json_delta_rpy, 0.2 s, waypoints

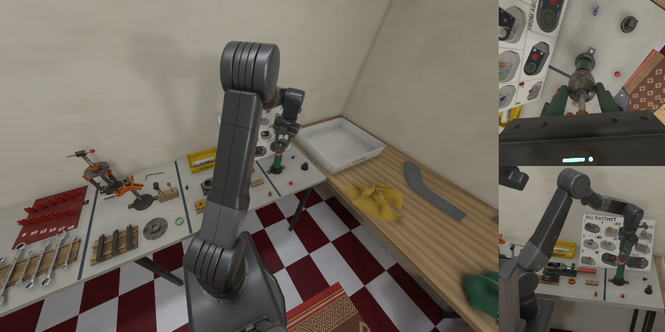R 469 -418 202, 7 5 -100, -81 -58 -8, 48. Camera -78 -32 719, 64 -25 -72, -36 -93 0

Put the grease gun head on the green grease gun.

{"arm": {"position": {"x": 0.1, "y": -1.0, "z": -8.8}, "grip": 0.33}}
